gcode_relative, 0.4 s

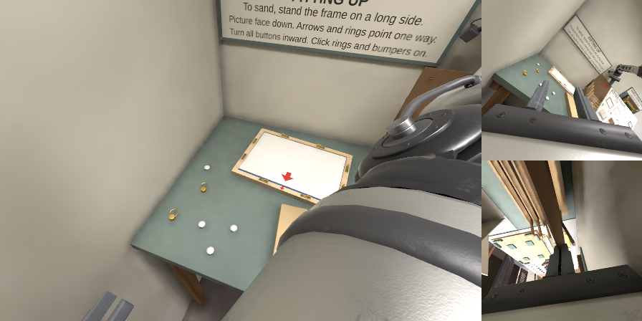R -43 -819 308, -42 -14 -90, 38 -92 -4, 2. L 283 19 151, 36 -93 0, -78 -30 55, 49. Base. Head -47 46. Camera 95 -59 538, 47 -51 -72, -73 -68 0

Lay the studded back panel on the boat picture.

T1 G91 G1 X8.7 Y7.0 Z15.9 A-0.6 B-0.2 C-0.2 S0.1
